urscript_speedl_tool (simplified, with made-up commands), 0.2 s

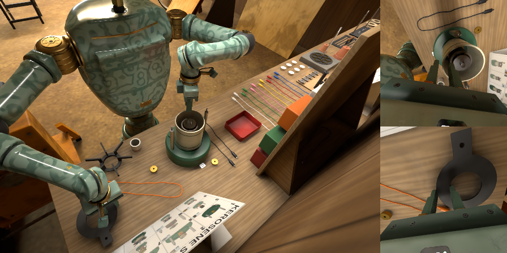R -239 717 198, 0 100 0, -80 0 -60, 31. L 24 524 525, 1 100 -1, 12 -1 -99, 24. Base. Camera 746, 5 78 63, 100 -6 0

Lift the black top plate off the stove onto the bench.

right: speedl(in_tool([0.003, 0.000, 0.058, 0.00, 0.00, 0.00]), a=5)
right: rq_move(204)
left: speedl(in_tool([-0.001, -0.002, 0.082, 0.00, 0.00, 0.00]), a=5)
left: rq_move(200)
set_base([0.000, 0.000, 0.00])
